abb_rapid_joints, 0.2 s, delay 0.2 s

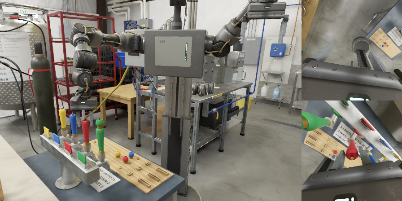R joints 99 27 -125 81 -61 13 -63, 594 -291 300, 0 0 -100, 46 -89 0, 43. L joints -29 147 38 89 -84 47 125, 493 397 671, 0 0 -100, 0 -100 0, 110. Torso joints 914. Base. Camera 1350 267 655, -92 -30 -26, -31 95 1
T_ROB_R: MoveAbsJ [99.3,27.3,-125.3,80.5,-60.7,13.0,-63.2], vmax, fine, tool0;
T_ROB_R: g_MoveTo 42.7;
T_ROB_L: MoveAbsJ [-28.7,146.9,38.1,89.0,-84.0,47.4,125.0], vmax, fine, tool0;
T_ROB_L: g_MoveTo 110.0;
Set_torso [914.2];
Set_base [0.0,0.0,0.0];

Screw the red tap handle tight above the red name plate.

T_ROB_R: MoveAbsJ [100.1,26.9,-127.4,81.3,-58.8,13.4,-111.9], vmax, fine, tool0;
T_ROB_R: g_MoveTo 2.7;
T_ROB_L: MoveAbsJ [-28.7,146.8,38.1,89.1,-83.9,47.3,125.1], vmax, fine, tool0;
Set_torso [915.2];
Set_base [0.1,0.0,0.0];
